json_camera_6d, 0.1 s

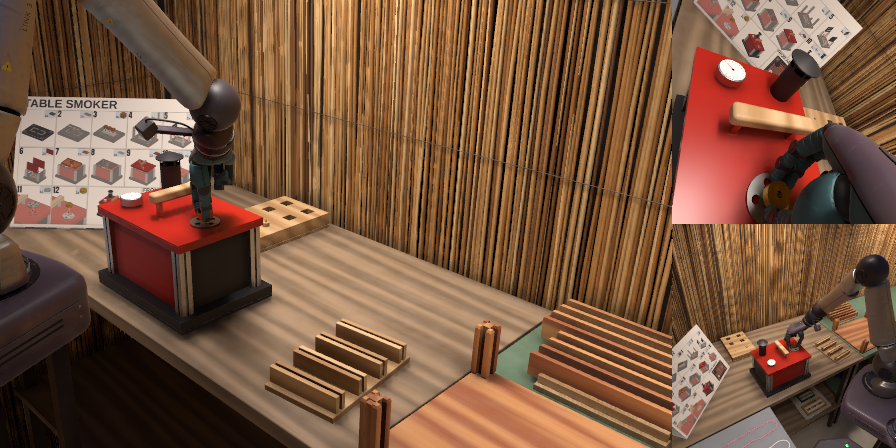R -226 -26 1250, -2 92 38, -25 -38 89, 20, tips 15 27 125, 24 61 125, 7 63 125, -10 40 60, -21 39 54. Base. Camera 654, 2 -92 -39
{"arm": {"position": [-0.226, -0.026, 1.250], "rotation": [-0.968, 0.077, -0.241, -0.252, -0.376, 0.892], "gripper": 0.020, "thumb": [0.015, 0.027, 0.125], "index": [0.024, 0.061, 0.125], "middle": [0.007, 0.063, 0.125], "ring": [-0.010, 0.040, 0.060], "little": [-0.021, 0.039, 0.054]}, "base": [0.000, 0.000, 0.000]}

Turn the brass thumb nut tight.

{"arm": {"position": [-0.225, -0.025, 1.250], "rotation": [-0.937, -0.148, 0.317, 0.349, -0.356, 0.867], "gripper": 0.005, "thumb": [0.017, 0.041, 0.121], "index": [0.023, 0.057, 0.124], "middle": [0.006, 0.056, 0.123], "ring": [-0.010, 0.040, 0.058], "little": [-0.021, 0.040, 0.052]}, "base": [0.000, 0.000, 0.000]}
